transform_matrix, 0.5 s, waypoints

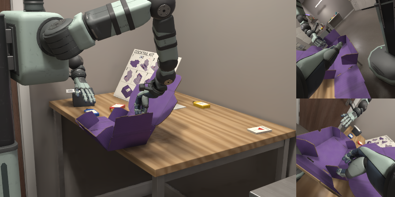R 394 -120 886, -19 7 -98, 11 99 5, 30, tips 13 18 105, 17 61 105, 3 61 106, -11 61 102. L 284 194 870, -18 -10 -98, -5 99 -9, 25, tips 47 -87 62, 23 -120 81, 3 -129 85, -15 -121 82. Base. Camera -357 -1296 1307, 54 81 -25, 83 -55 1
right matrix: -0.976 0.108 -0.189 0.394 0.096 0.993 0.072 -0.120 0.195 0.052 -0.979 0.886; gripper: 0.030; thumb: 0.013 0.018 0.105; index: 0.017 0.061 0.105; middle: 0.003 0.061 0.106; ring: -0.011 0.061 0.102
left matrix: -0.983 -0.051 -0.177 0.284 -0.034 0.995 -0.097 0.194 0.181 -0.090 -0.979 0.870; gripper: 0.025; thumb: 0.047 -0.087 0.062; index: 0.023 -0.120 0.081; middle: 0.003 -0.129 0.085; ring: -0.015 -0.121 0.082
base: 0.000 0.000 0.000

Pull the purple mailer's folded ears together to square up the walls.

right matrix: -0.976 0.106 -0.189 0.394 0.095 0.993 0.068 -0.118 0.195 0.048 -0.980 0.886; ring: -0.011 0.062 0.102
left matrix: -0.999 -0.006 -0.033 0.300 0.010 0.877 -0.481 0.174 0.032 -0.481 -0.876 0.845
